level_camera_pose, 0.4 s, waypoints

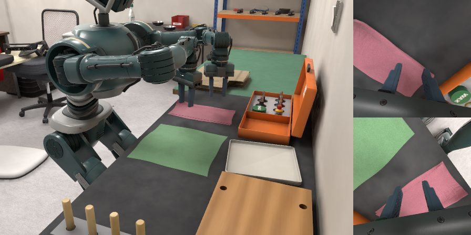R 40 420 1052, -1 100 0, -65 -1 76, 40. L 168 422 1149, 0 100 -7, 100 1 10, 40. Base. Camera 494, 0 42 91, 100 -1 0
R510605513499600500435499576040 L542605537500600493600501510040 B500500500

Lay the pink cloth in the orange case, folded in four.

R520606511499600499408500538040 L532606540496600491593500462040
